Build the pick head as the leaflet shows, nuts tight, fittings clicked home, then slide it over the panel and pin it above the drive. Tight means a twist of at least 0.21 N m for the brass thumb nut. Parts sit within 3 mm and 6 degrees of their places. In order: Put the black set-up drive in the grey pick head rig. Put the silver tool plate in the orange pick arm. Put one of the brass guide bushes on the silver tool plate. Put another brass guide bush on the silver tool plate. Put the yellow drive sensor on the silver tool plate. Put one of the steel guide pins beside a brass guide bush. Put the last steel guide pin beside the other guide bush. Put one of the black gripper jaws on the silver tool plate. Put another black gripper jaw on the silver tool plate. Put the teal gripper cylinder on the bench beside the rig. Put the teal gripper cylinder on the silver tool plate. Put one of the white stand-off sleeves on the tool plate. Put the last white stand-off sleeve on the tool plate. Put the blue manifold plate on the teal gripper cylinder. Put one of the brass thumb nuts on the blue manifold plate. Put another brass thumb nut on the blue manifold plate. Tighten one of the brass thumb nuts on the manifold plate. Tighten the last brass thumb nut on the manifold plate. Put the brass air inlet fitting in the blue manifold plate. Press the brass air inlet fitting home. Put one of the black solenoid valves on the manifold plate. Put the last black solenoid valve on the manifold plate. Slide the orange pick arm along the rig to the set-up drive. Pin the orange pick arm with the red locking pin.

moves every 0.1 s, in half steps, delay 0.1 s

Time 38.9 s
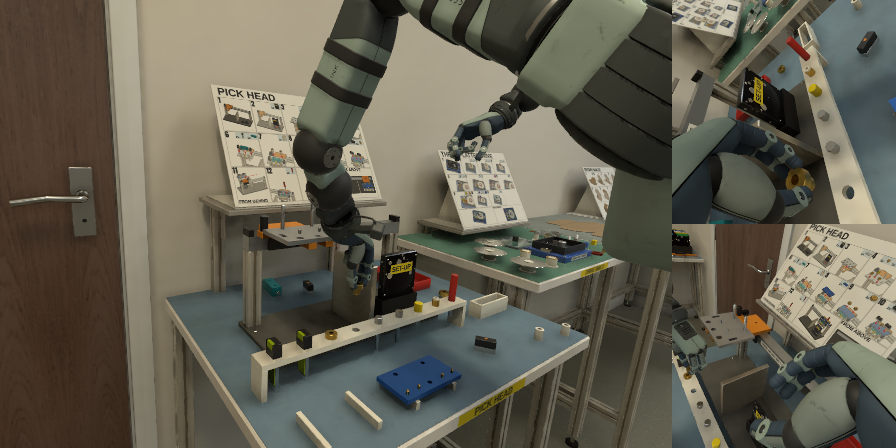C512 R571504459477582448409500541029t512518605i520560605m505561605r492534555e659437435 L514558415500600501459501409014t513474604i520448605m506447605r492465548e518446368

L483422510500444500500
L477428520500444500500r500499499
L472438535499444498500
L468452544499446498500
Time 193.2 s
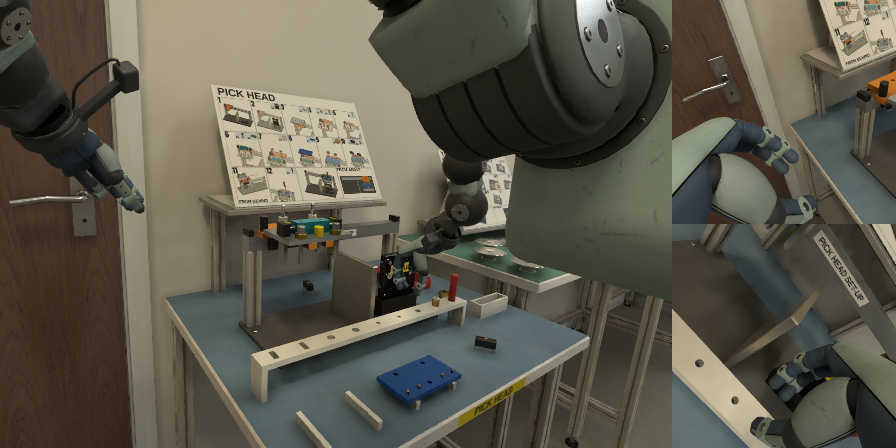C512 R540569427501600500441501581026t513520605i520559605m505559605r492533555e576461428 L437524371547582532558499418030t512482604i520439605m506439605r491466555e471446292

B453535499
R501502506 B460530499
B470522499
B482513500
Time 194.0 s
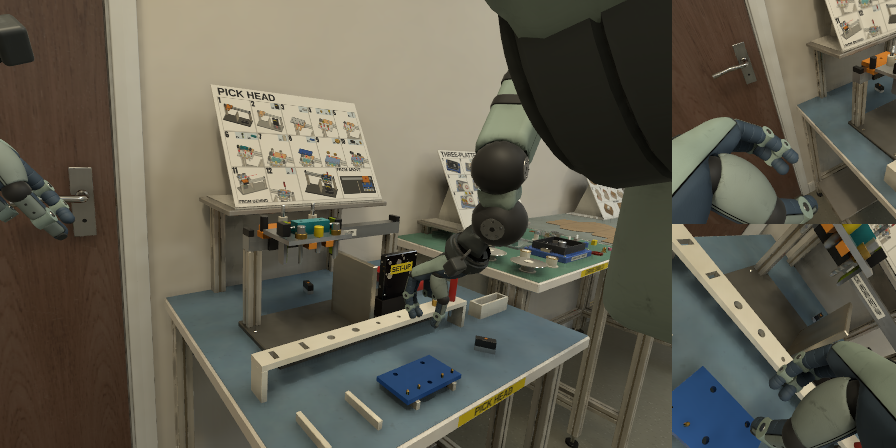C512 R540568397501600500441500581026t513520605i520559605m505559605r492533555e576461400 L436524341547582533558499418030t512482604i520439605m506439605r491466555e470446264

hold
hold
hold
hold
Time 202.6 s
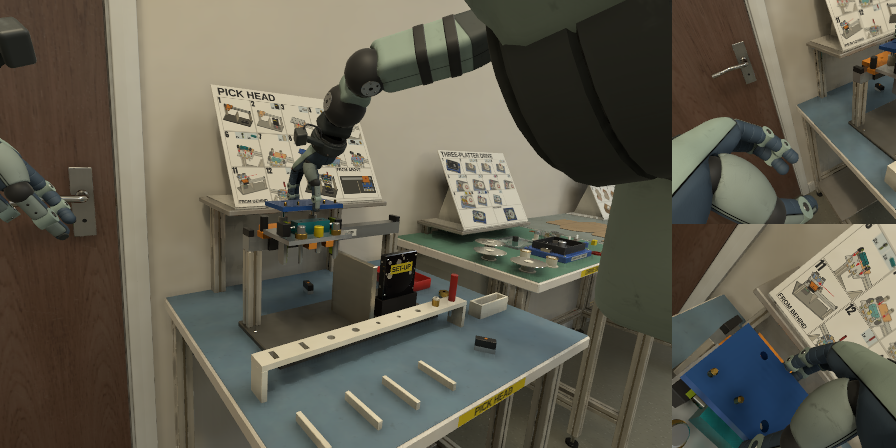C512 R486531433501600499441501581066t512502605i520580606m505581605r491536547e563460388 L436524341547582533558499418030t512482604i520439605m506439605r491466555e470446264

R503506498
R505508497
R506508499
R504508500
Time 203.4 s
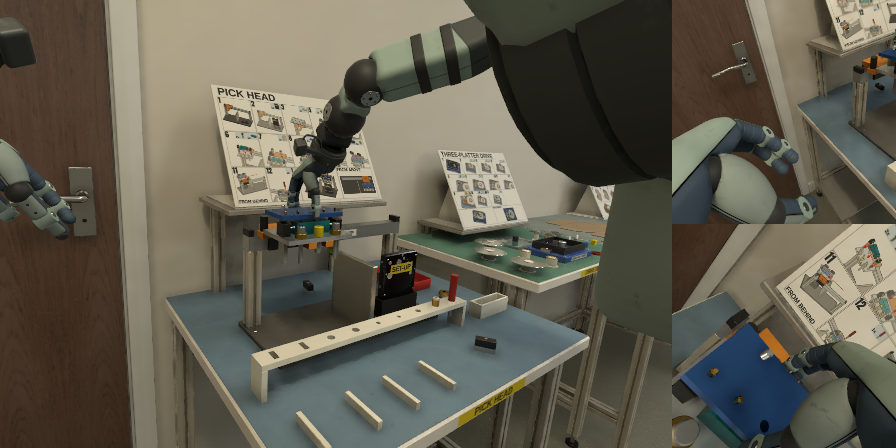C512 R486535433501600499441501581066t512502605i520580606m505581605r491536547e563462389 L436524341547582533558499418030t512482604i520439605m506439605r491466555e470446264

R504506500
hold
R503500498
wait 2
Rt501515500i500492501m500492500
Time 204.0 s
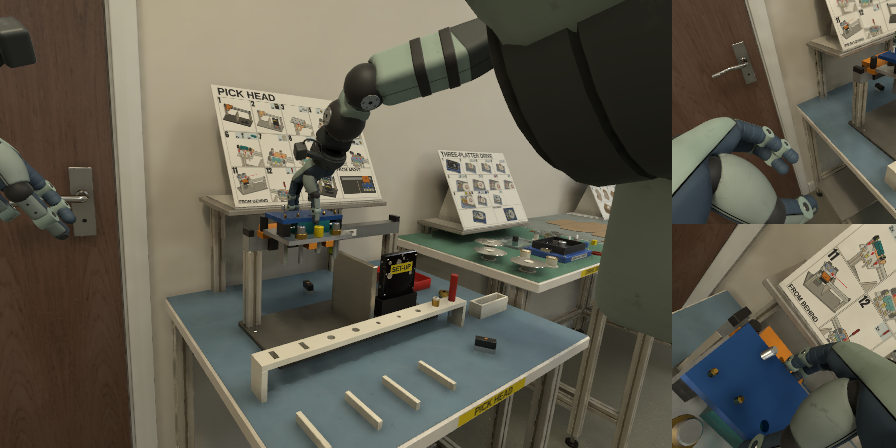C512 R486536433501600499441501581066t512502605i520581606m505581605r491536547e563463389 L436524341547582533558499418030t512482604i520439605m506439605r491466555e470446264

Rt501500500i500499500m500499500
Rt500499500i500501500m500501500
hold
Rt500501500i500501500m500501500
Rt500500501i500501500m500501500
Rt500496500i500503500m500505500
Ri500504500
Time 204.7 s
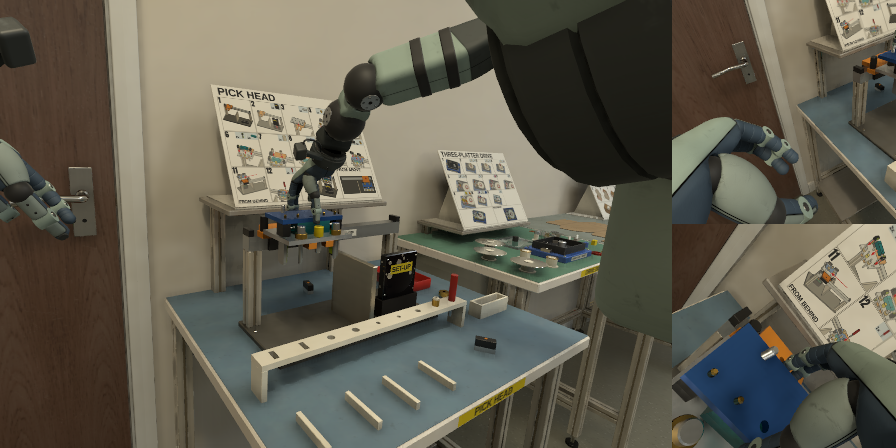C512 R486536433501600499441501581071t512499605i520583605m505583605r491536547e563463389 L436524341547582533558499418030t512482604i520439605m506439605r491466555e470446264

Rt500496500i500502500m500502500r500499502
Rt500497500r500498505
R504490500i500498500r500498505
R504472500i500499500r500498505
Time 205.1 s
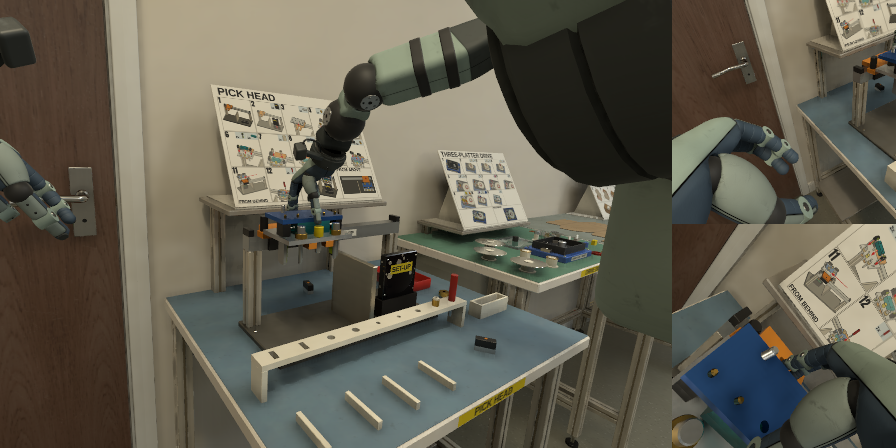C512 R486536433501600499441501581079t512494605i520586605m505586605r491535550e563463389 L436524341547582533558499418030t512482604i520439605m506439605r491466555e470446264

R515460494497502506500r500499504
R531458482490502515500e556462532
R556464469482500524500
R580468463479500531500r500500501
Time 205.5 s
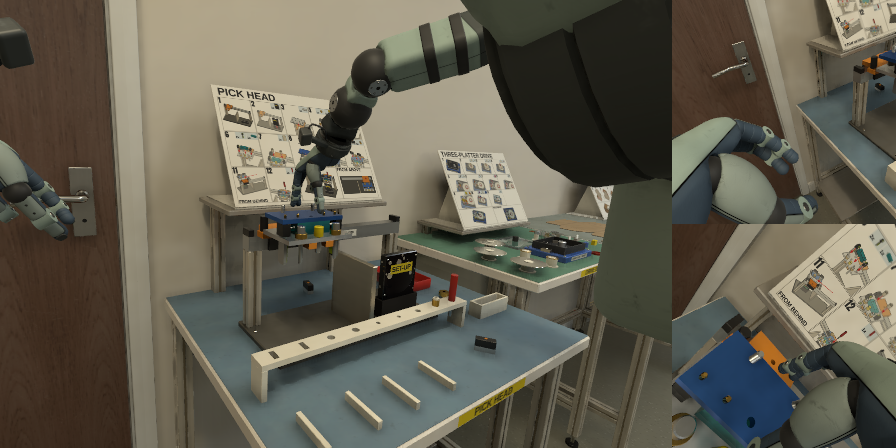C512 R488530431496600496442501581078t512494604i520582607m505586605r491533554e568457391 L436525341547582533558499418030t512482604i520439605m506439605r491466555e470446264

R597476460475500533500
R604482460477500532500
R605490466478500529500
R607496473479500528500
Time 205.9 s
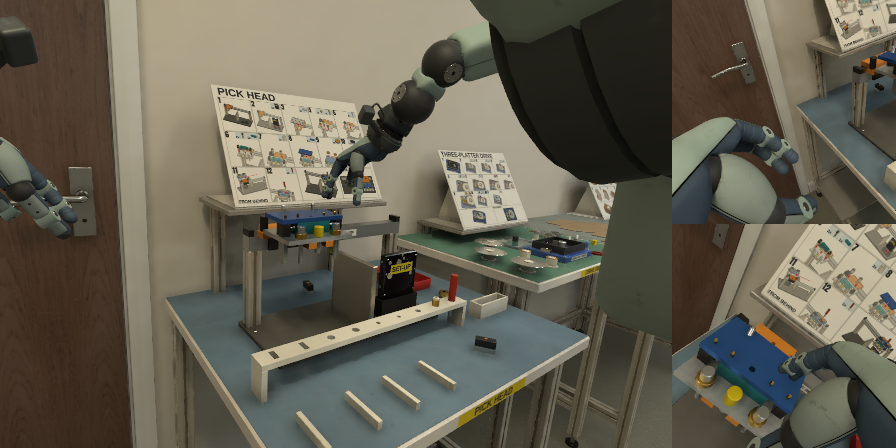C512 R506524423474595481442500581077t512494604i520582607m505586605r491533555e597450403 L437524341547582533558499418030t512482604i520439605m506439605r491466555e470446264

R610500478482500524500
R609500480484500521500
R598498482486498515500
R580498483490498511500
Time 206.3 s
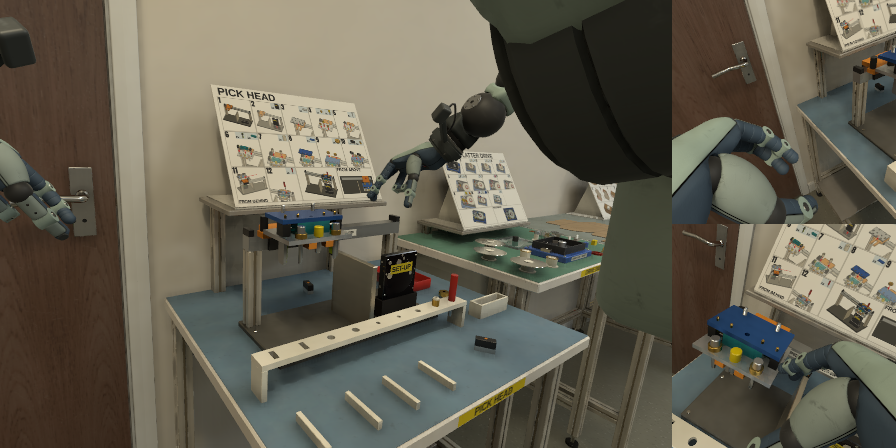C512 R528523418458586470442500581077t512494604i520582607m505586605r491533555e628456407 L436524341547582533558499418030t512482604i520439605m506439605r491466555e470446264

R561498485
R540496488498500501500
R521496492
R510498497
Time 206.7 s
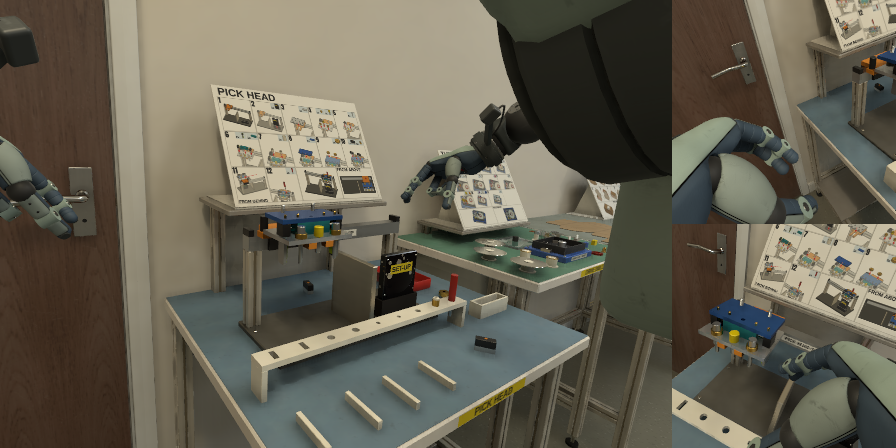C512 R541523415454582466441500581078t512494604i520582607m505586605r491533555e646462404 L437524341547582533558499418030t512482604i520439605m506439605r491466555e470446264

hold
hold
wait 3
R501500497
hold
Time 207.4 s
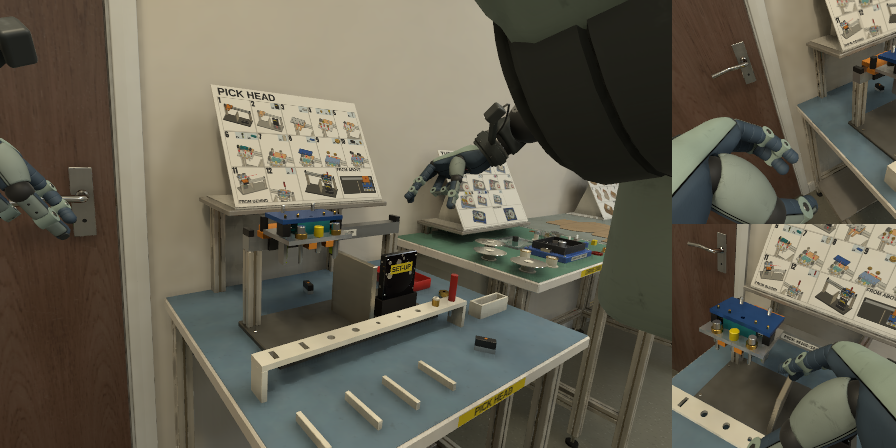C512 R542523415454582466441501581078t512494604i520582606m505586605r491533555e646462404 L436524341547582533558499418030t512482604i520439605m506439605r491466555e470446264

hold
R502498499
hold
B502499500
B508496498
B516491496
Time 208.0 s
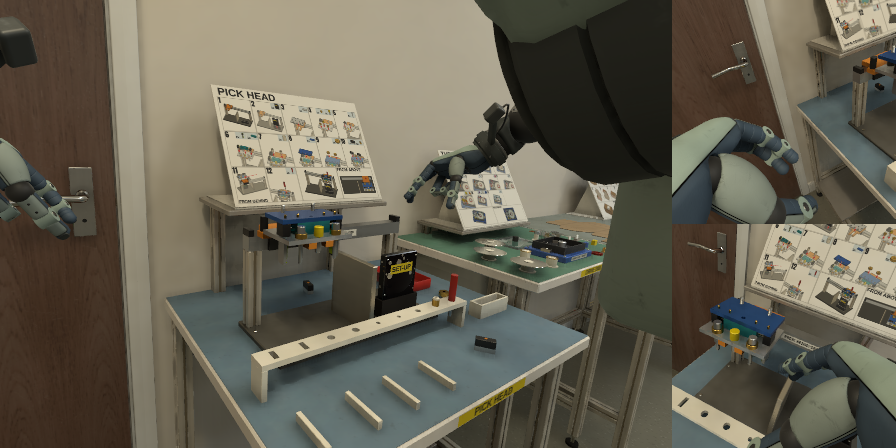C512 R542523415454582466441501581078t512494604i520582606m505586605r491533555e646462404 L436524341547582533558499418030t512482604i520439605m506439605r491466555e470446264

B525485493
B534480492
B541477490
B547474488
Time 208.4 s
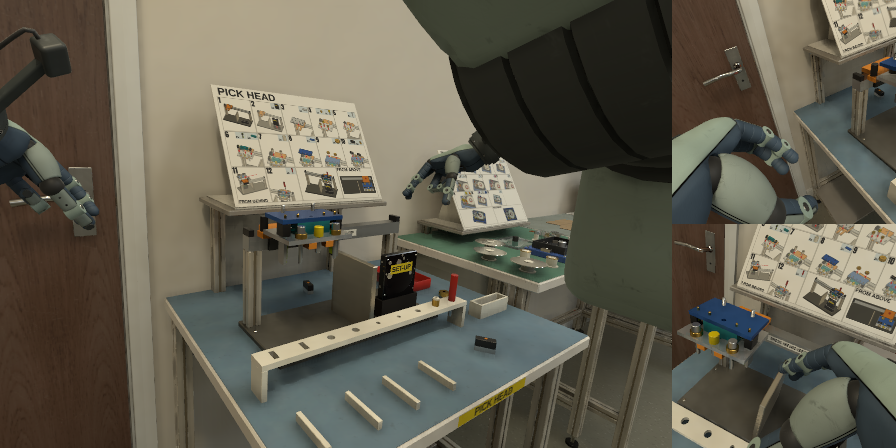C512 R542522426454582467443500582078t512494604i520582606m505586605r491533555e646462414 L436524354548582532556500417030t512482604i520439605m506439605r491466555e468446277

B551470486
B554468486
B556467486
B557468486
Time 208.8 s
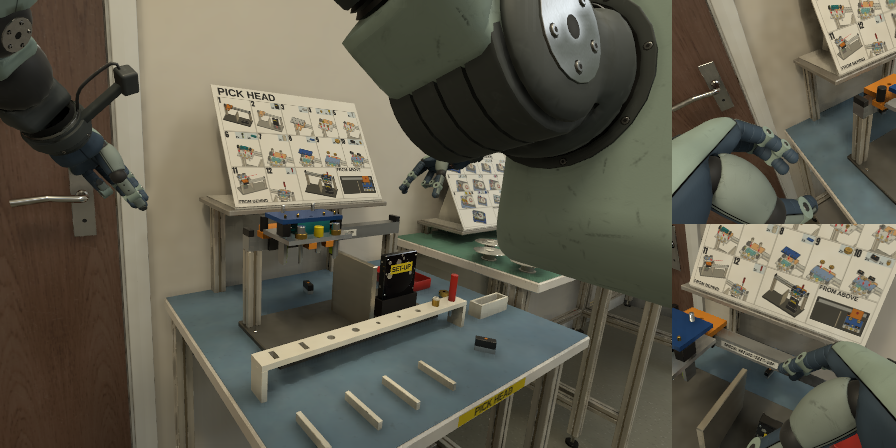C512 R545523452452582469446501584078t512494604i520582606m505586605r491533555e649462436 L436525384549582530553499415030t512482604i520439605m506439605r491466555e465446305

B556468486
B553469486
B550471487
B545474489
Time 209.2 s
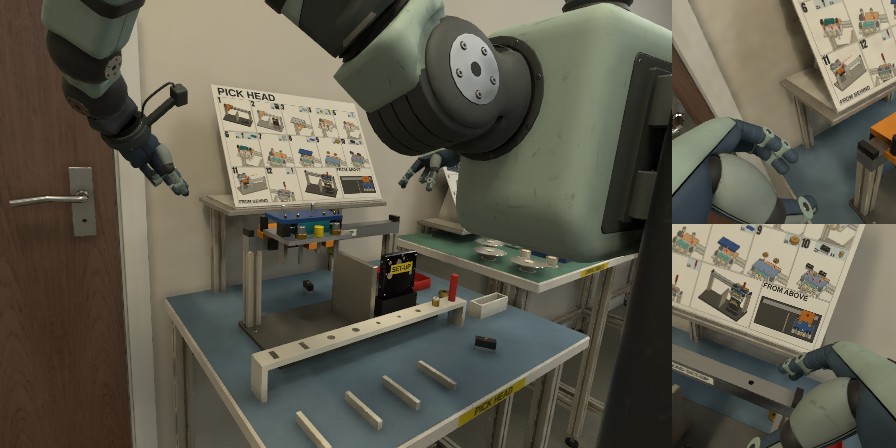C512 R549523481451582471449501586078t512494604i520582606m505586605r491533555e652462459 L437525417550582528550499413030t512482604i520439605m506439605r491466555e464446336

B538478490
B531482492
B523487494
B514492497
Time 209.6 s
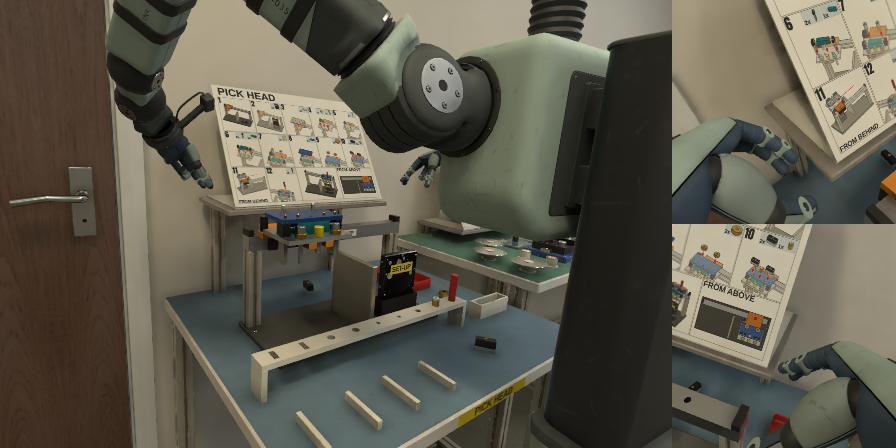C512 R553523501450582472452501588078t512494604i520582606m505586605r491533555e655462476 L440524440551582526547499412030t512482604i520439605m506439605r491466555e463446359

hold
hold
R499498494502498499500i500504499 B500500500
R497502502502490496500t500504500i500502499m500496500
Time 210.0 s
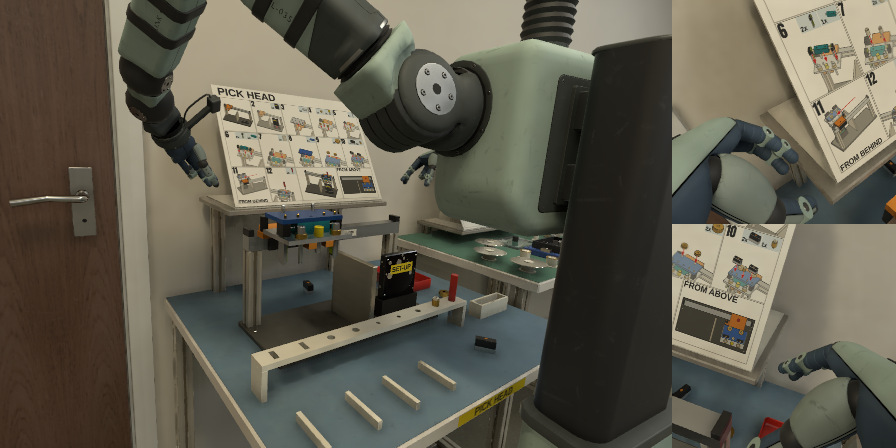C512 R554523505450582472452501588078t512494604i520582606m505586605r491533555e656462480 L440524445551582526546499411030t512482604i520439605m506439605r491466555e463446363

R495512515507480492500t500507500i500498499m500493500
R491532528511466487500t500510500i500493499m500490500
R490552534514456485500t500510500i500491500m500489500
R491564536517450481500t500511500i500490500m500489500
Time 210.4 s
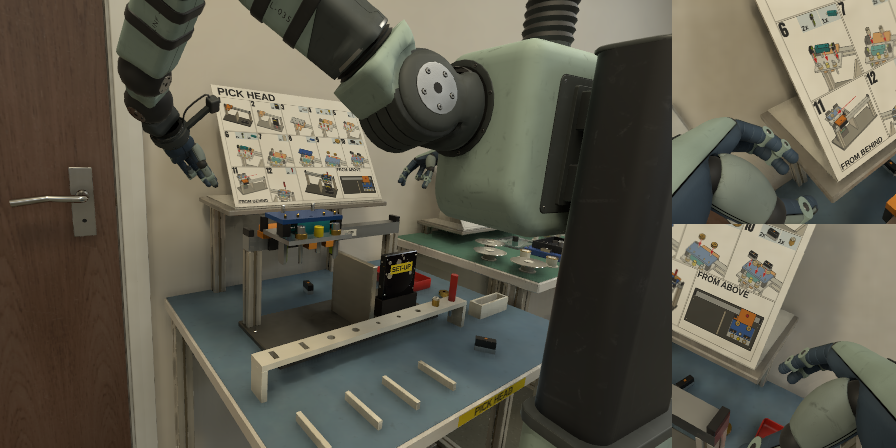C512 R553527508462587469437500578063t512502605i519578605m505578605r491533555e649461484 L440525445551582526546499411030t512482604i520439605m506439605r491466555e463446364

R495568535518448480500t500504500i500489500m500495500
R499572533520446483500t500504500i500497500m500495500
R503574533522446487500t500503500i500497500m500496500
R505576532523448489500i500498500
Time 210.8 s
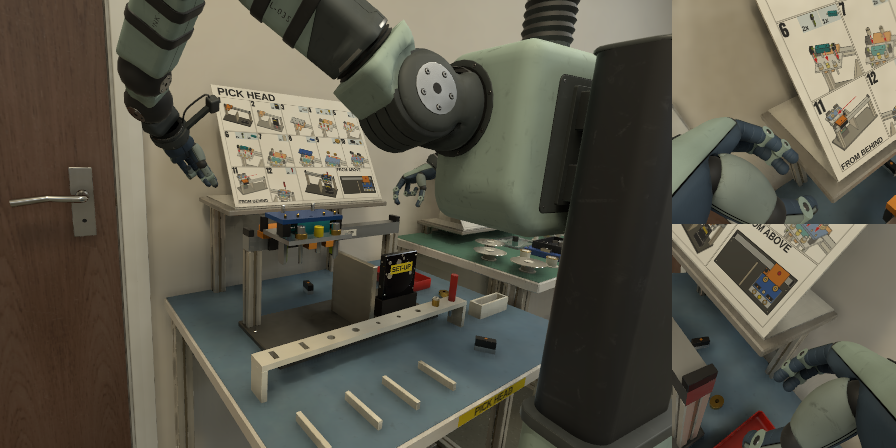C512 R552540515483594470415501553048t512509605i519569606m505570605r491533555e639463489 L440524445551582526547499411030t512482604i520439605m506439605r491466555e463446364

R504578530527448491500i500498500m500499500
R499580526526448494500t501511498i500493499m500494498r500501499
R493580520525450492500t500501500i500499500m500499500r501500500
R484572505520460495500m500501500
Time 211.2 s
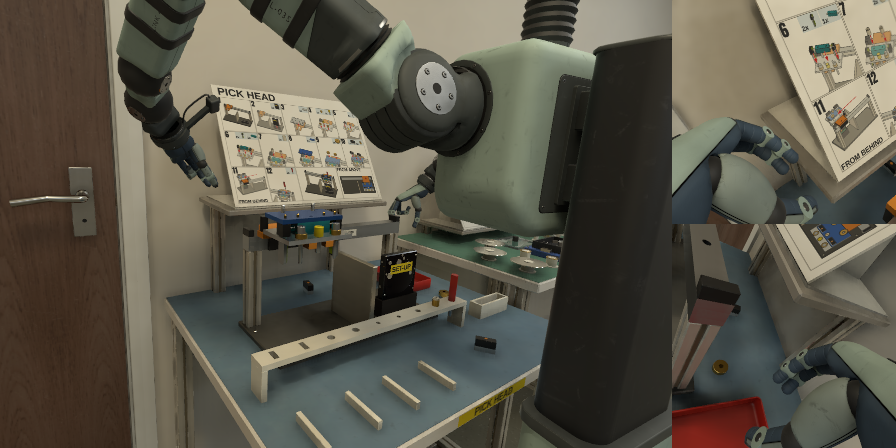C512 R552559523499599486401501513036t513516604i519565605m505564605r491534555e623471495 L440524445551582526547499411030t512482604i520439605m506439605r491466555e463446364

R479564487516468500500r500500501
R472558472510476506500
R465556467507482508500
R456552468505482509500e464552505
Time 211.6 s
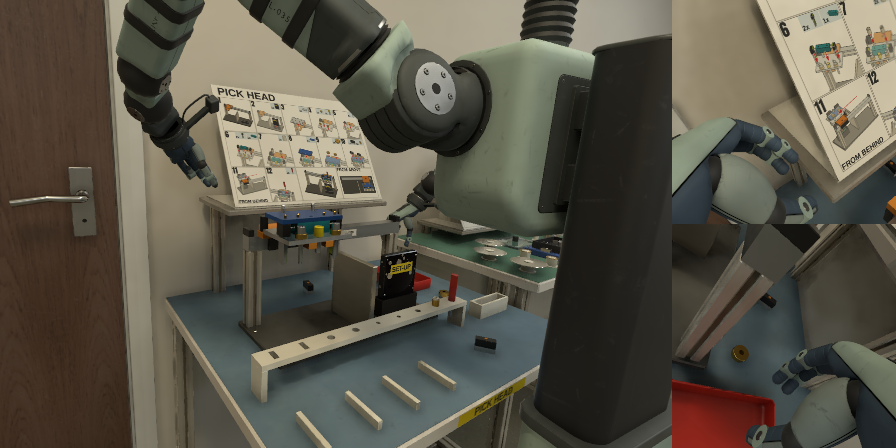C512 R547571521502600495400501492041t512513605i519566606m505567605r492534556e616477496 L440524445551582526547499411030t512482604i520439605m506439605r491466555e463446364

R450550469503480505500e454554501
R447548473501482502500
R444548472500484500500
R446544476496486498500
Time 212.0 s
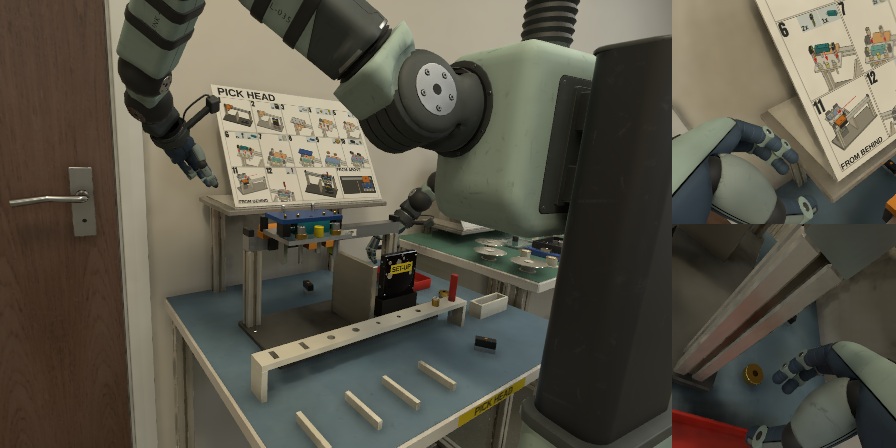C512 R537582515498600497402498479041t512512605i519566606m505567605r491534556e607487497 L440525445551582526546499411030t512482604i520439605m506439605r491466555e463446364

R452542477495486496500
R462530483497490495500
R477520488498494497500
R490508494499496498500
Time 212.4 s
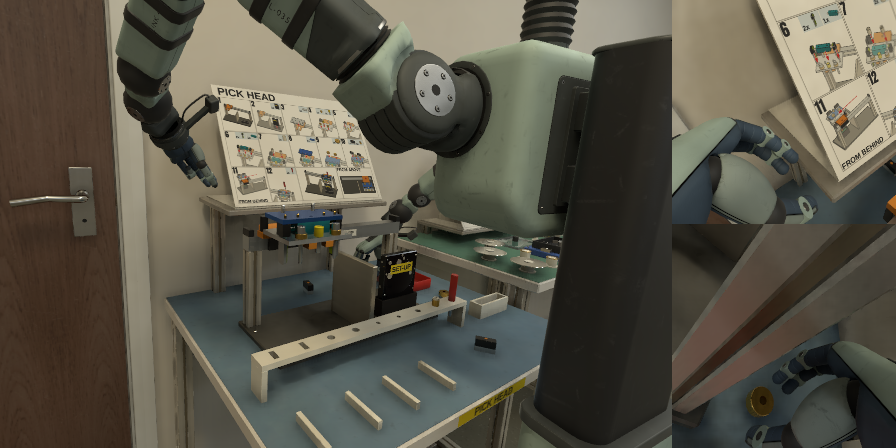C512 R526591510502600495405500470041t512512605i519566606m505567605r491534556e594497494 L440525445551582526547499411030t512482604i520439605m506439605r491466555e463446364

hold
hold
hold
hold
hold
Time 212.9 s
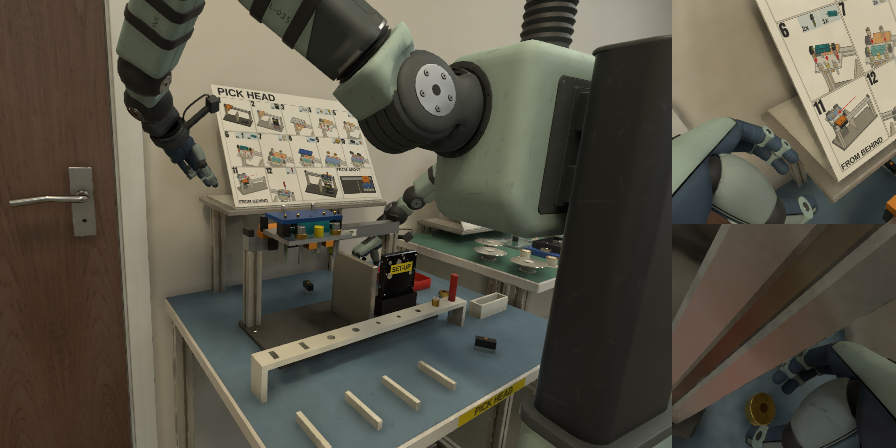C512 R524592509503600494405501468041t512512605i519566606m505567605r491534556e592498493 L440524445551582526546499411030t512482604i520439605m506439605r491466555e463446364

R502510499
R501522497
R501524497
R501518497
hold
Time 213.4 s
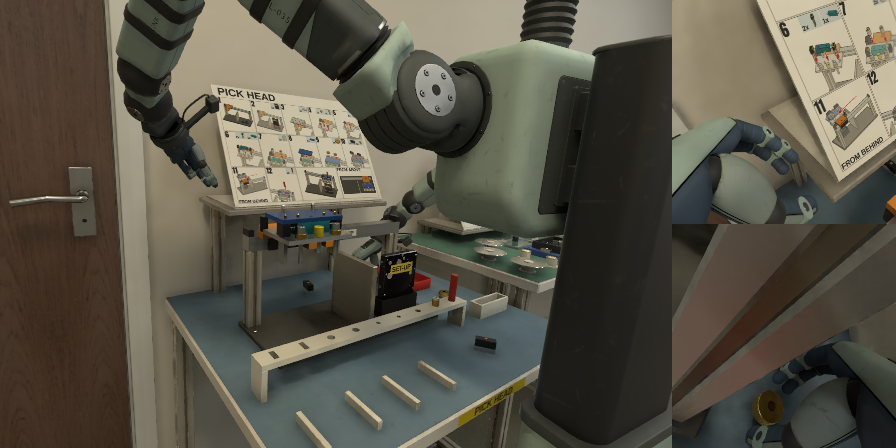C512 R524596509503600494405501468041t512512605i519566606m505567605r491534556e591502492 L440524445551582526547499411030t512482604i520439605m506439605r491466555e463446364

hold
R503498501
hold
hold
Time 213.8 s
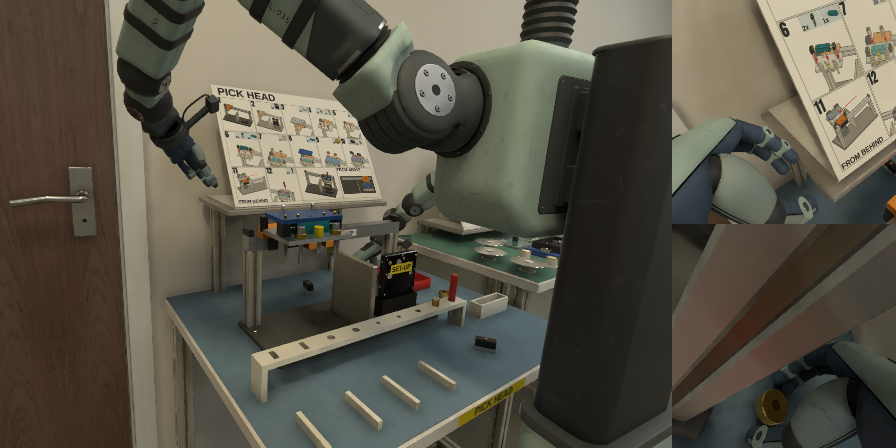C512 R524597509503600494405501468041t512512605i519566606m505567605r491534556e591503491 L440524445551582526546499411030t512482604i520439605m506439605r491466555e463446364

Rt500503500i500498500m500499500
Rt500506500i500495500m500495500
Rt500510500i500491500m500492500
Rt500505500i500494500m500489500
Rt500505500i500494500m500495500
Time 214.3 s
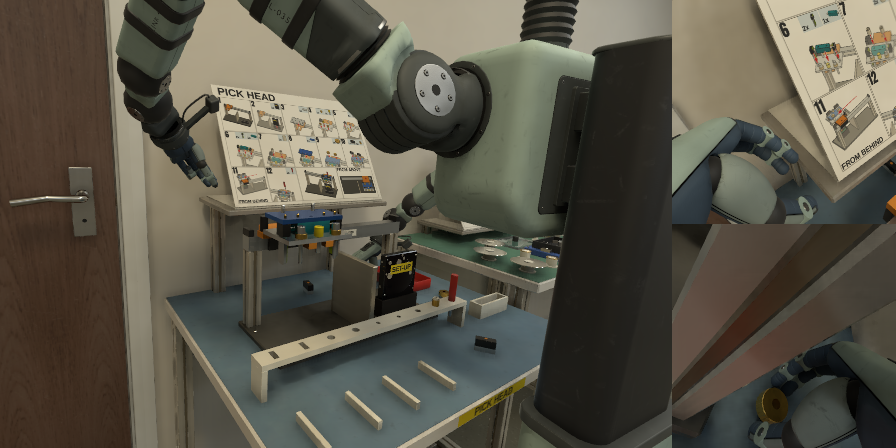C512 R524597509503600494405501468032t512518605i519562606m505563605r491534556e591503491 L440524445551582526546499411030t512482604i520439605m506439605r491466555e463446364

Rt500504500i500496500m500495500
Rt500504499i500498499m500500499
Rt501507498i500497499m500498499r500500497
Rt501508498m500497499
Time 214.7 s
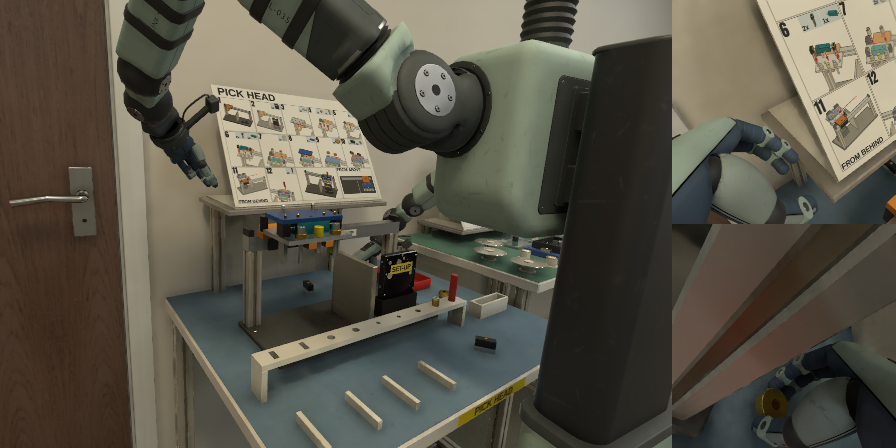C512 R524597509503600494405501468023t512521605i520556606m505557605r491534556e591503491 L440524445551582526546499411030t512482604i520439605m506439605r491466555e463446364

Ri500496499m500496499
R502494499t501508498i499494499m500495498r500500498
R502478499t500509498m500495498r500500498
R504460502501502502500r500500498
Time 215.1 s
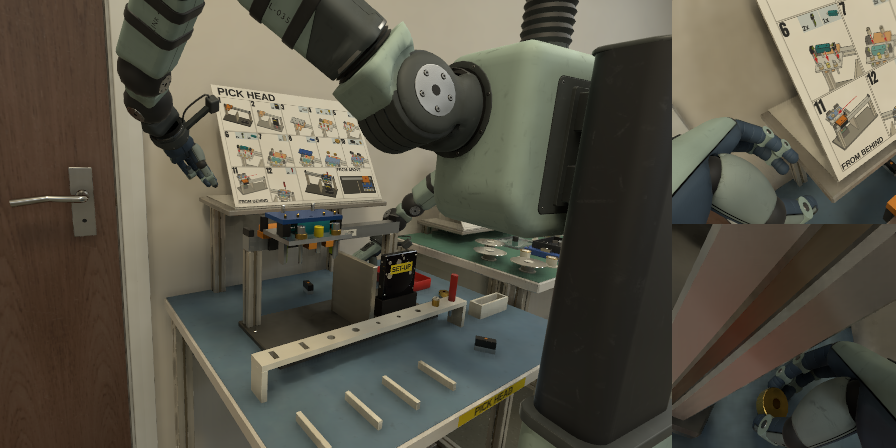C512 R524597509503600494405501468022t513522604i520556605m505557605r491534553e591503491 L440524445551582526546499411030t512482604i520439605m506439605r491466555e463446364

R521454508503506505500r500500498
R539452515504508507500
R553452520504512507500t501509498i500496499r500501498
R559450521503514505500
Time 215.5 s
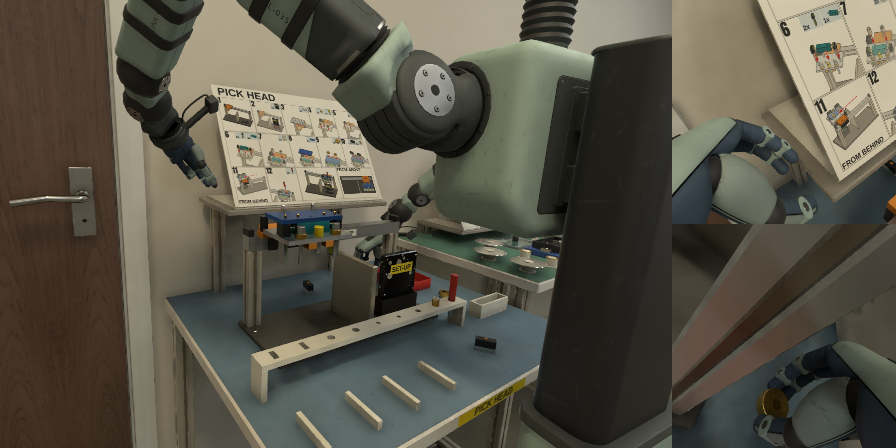C512 R529587512499600496404498472021t512522604i520555605m505557605r491534550e600491496 L440524445551582526546499411030t512482604i520439605m506439605r491466555e463446364

R561450522501518502500
R560450523500518500500t502510498i499495499m500495499r500501498e566458506
R557450527498518497500t502511497
R554448529496518493500t502510498
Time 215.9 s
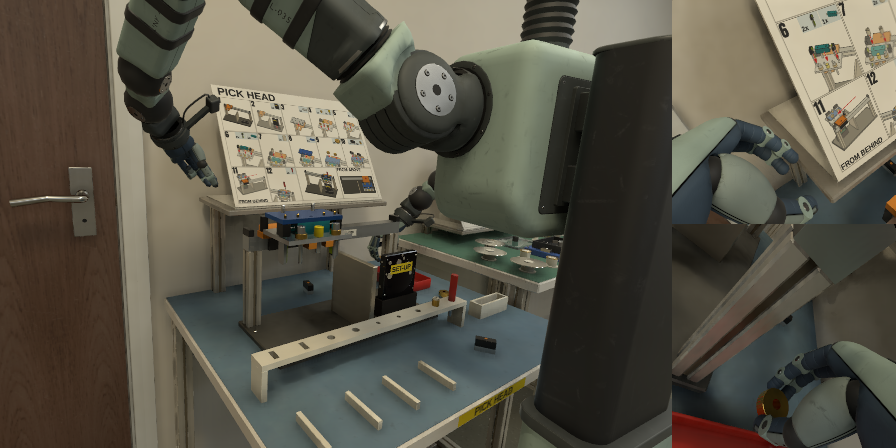C512 R541577517498600498401497484021t512522604i520555605m505557605r491535548e613482497 L440524445551582526546499411030t512482604i520439605m506439605r491466555e463446364

R546442531495518491500t501508498i499496499r500501499
R538436529495516491500
R532424516
R529410497
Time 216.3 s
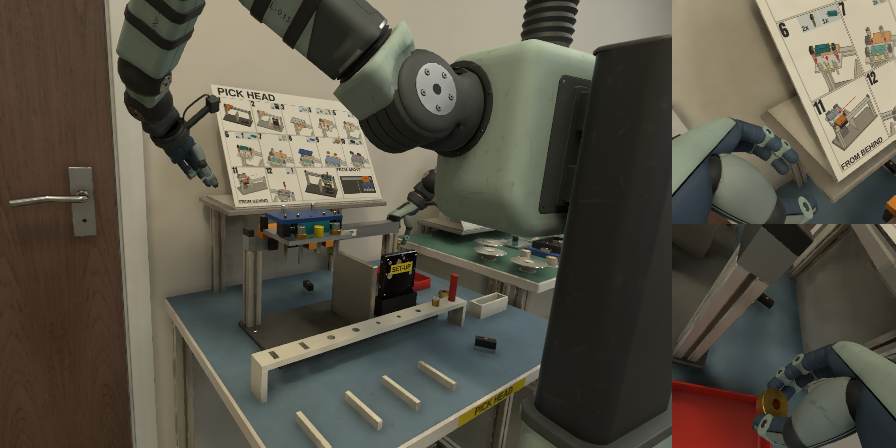C512 R549567523502600495400502495021t513522604i520556606m505557605r491536547e618474496 L440524445551582526546499411030t512482604i520439605m506439605r491466555e463446364

R520402475500502500500
R508402454
R490408439498504501500
R475416429498508501500t501511497i500495498e519450473
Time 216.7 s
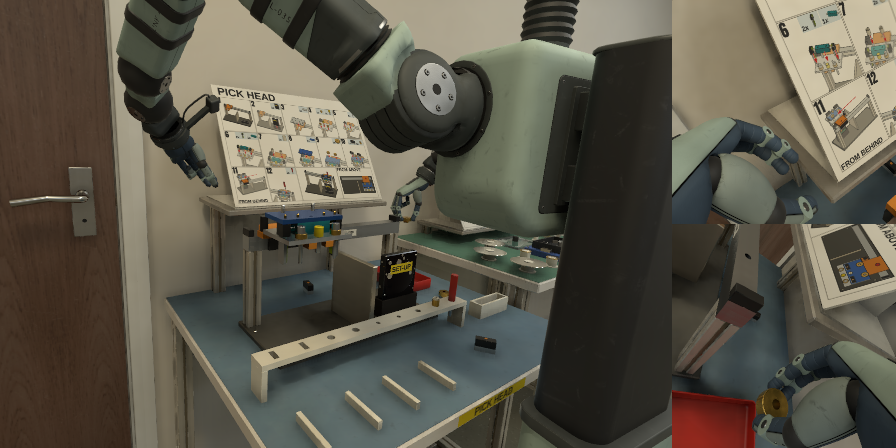C512 R553545517503600495400503498021t513522604i519556606m505557605r491537547e628457489 L440524445551582526546499411030t512482604i520439605m506439605r491466555e463446364

R459432422498510501500t501512497i500494498m500494498e503458477
R447446417500510500500t501513497e484462481
R437460416498508501500t501512497
R432470415498508501500
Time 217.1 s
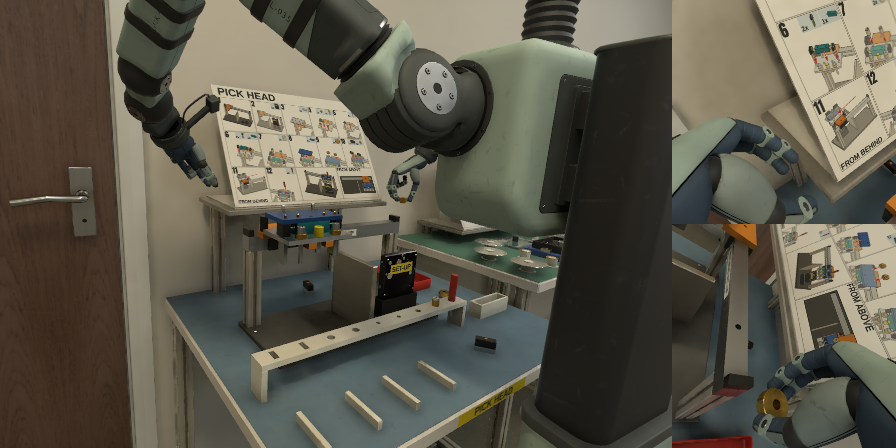C512 R545533503502600494400503504020t513523604i520555605m505557605r491537547e628450485 L440524445551582526546499411030t512482604i520439605m506439605r491466555e463446364

R427478418499508503500
R425484419501510502500t500508498i499496499m500496498
R423490420499510503500
R423492420499508503500
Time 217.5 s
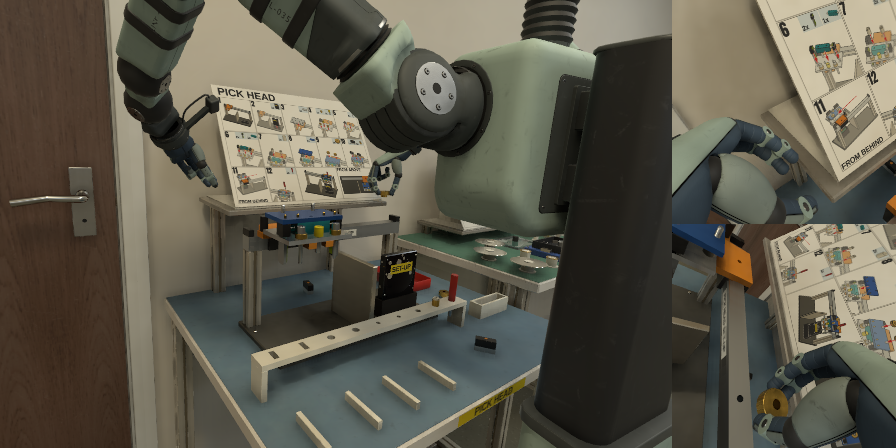C512 R530529486501600494401502511020t513523604i520555605m505557605r491537547e616444482 L440525445551582526547499411030t512482604i520439605m506439605r491466555e463446364

R421494421499508503500t501508498
R422494423500508500500e409496472
R423494420500506500500
R423492420499506503500
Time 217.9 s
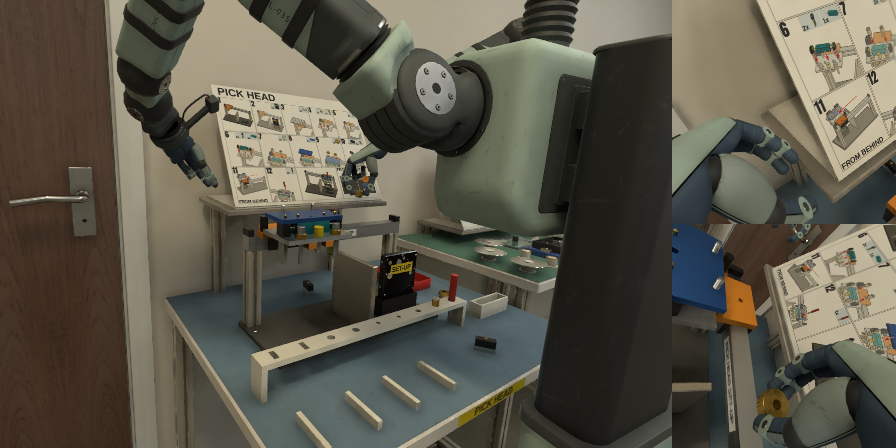C512 R513528469501600494401502517021t512522604i520555605m506557605r491537547e598442477 L440524445551582526547499411030t512482604i520439605m506439605r491466555e463446364

R427490418
R430488420
R442488428
R455492438
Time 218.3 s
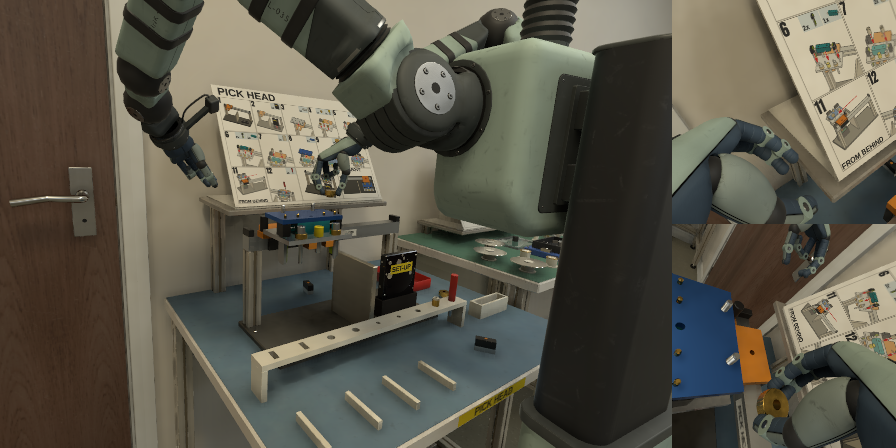C512 R497527453500600493402501519021t512522604i520555605m506557605r491537547e581441467 L440525445551582526546499411030t512482604i520439605m506439605r491466555e463446364

R473498458
R486504476
R497504490
hold
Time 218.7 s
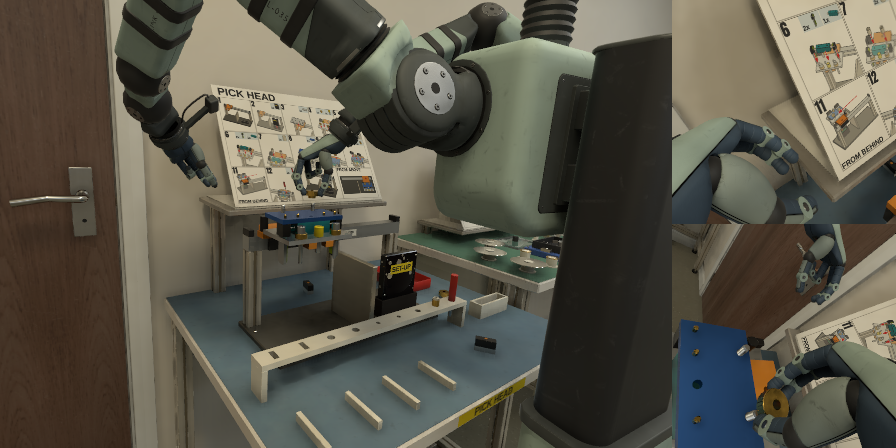C512 R490527443500600493402501519021t512522604i520555605m506557605r491537547e573442460 L440524445551582526546499411030t512482604i520439605m506439605r491466555e463446364

R503500498
hold
hold
R505500501
R508504502501500497500
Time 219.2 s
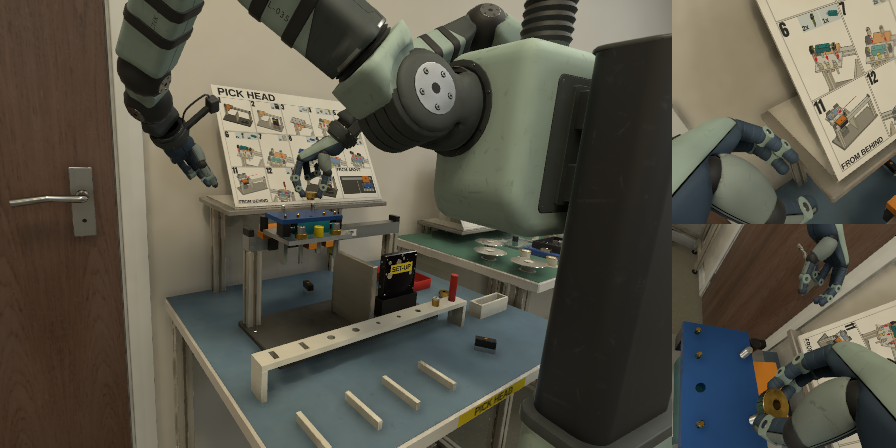C512 R490527442500600493402501519021t512522604i520555605m506557605r491537547e573442460 L440524445551582526546499411030t512482604i520439605m506439605r491466555e463446364

R508506502
R507506500501500497500
R504504500
R504504500
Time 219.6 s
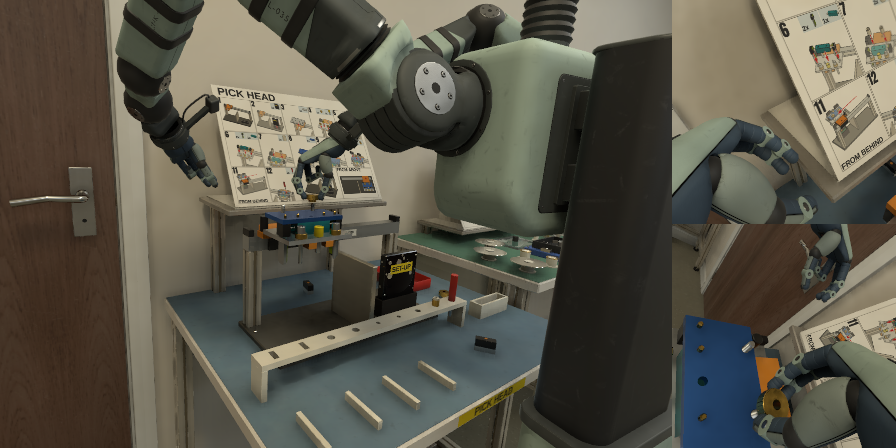C512 R491528443501600493402502519021t512522604i520555605m506557605r491537547e572442460 L440524445551582526546499411030t512482604i520439605m506439605r491466555e463446364

hold
R503502498t502509498
R503502498
R503504498
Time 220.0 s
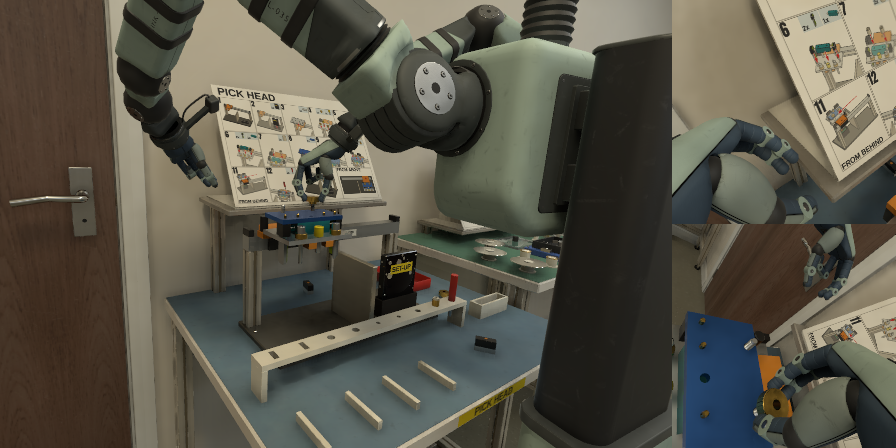C512 R491529443502600494402503519021t513522604i520555605m506557605r491537547e572443460 L440524445551582526546499411030t512482604i520439605m506439605r491466555e463446364

R503506498
R503508498
R503508498
R503508501
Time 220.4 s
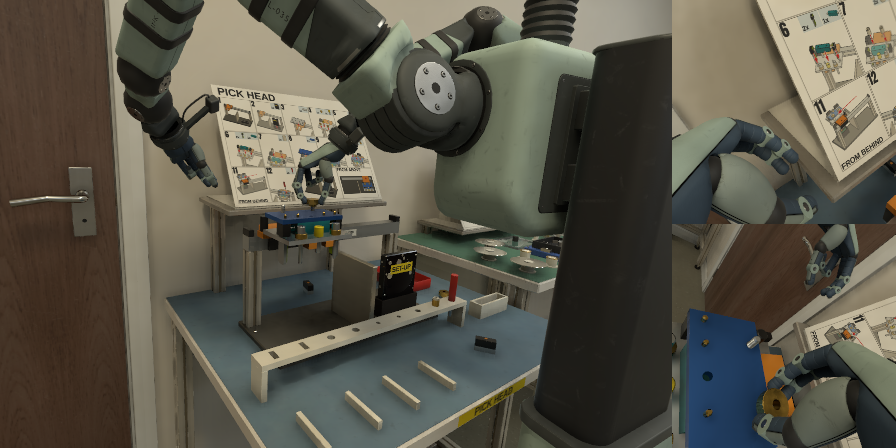C512 R491531443502600494402503519021t513522604i520555605m506557605r491537547e572443461 L440524445551582526546499411030t512482604i520439605m506439605r491466555e463446364

R503504501
hold
R503498498t500510497m499495499
hold
